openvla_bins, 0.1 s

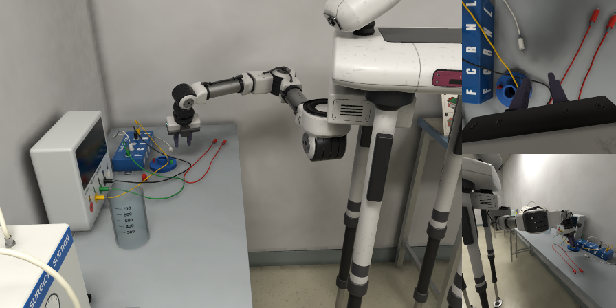R -176 -41 1448, -11 64 76, 96 -13 26, 34. Base. Camera 688, -2 -89 -45

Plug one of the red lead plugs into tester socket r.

141 122 145 128 147 137 80 128 128 128
